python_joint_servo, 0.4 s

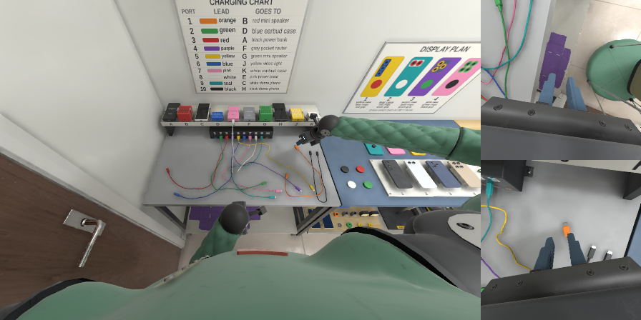R joints 50 75 -78 115 57 -48 35, 663 -433 875, 39 16 -91, 25 -97 -6, 25. L joints -13 11 -49 137 -8 -101 -51, 335 -62 845, 28 -18 -94, -95 10 -30, 21. Torso joints 802. Base. Head -9 54. Camera 127 -18 1551, 57 -9 -81, -16 -99 0
right.servo_j([0.881, 1.302, -1.362, 2.010, 0.991, -0.841, 0.615])
right.gripper.move(0.025)
left.servo_j([-0.222, 0.190, -0.854, 2.389, -0.140, -1.767, -0.889])
left.gripper.move(0.021)
torso.move(0.802)
base.move(0.000, 0.000, 0.000)
head.move(-0.164, 0.948)

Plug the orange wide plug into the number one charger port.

right.servo_j([0.840, 1.309, -1.368, 2.011, 0.859, -0.790, 0.667])
left.servo_j([-0.222, 0.190, -0.852, 2.388, -0.139, -1.767, -0.889])
base.move(0.000, 0.000, -0.001)
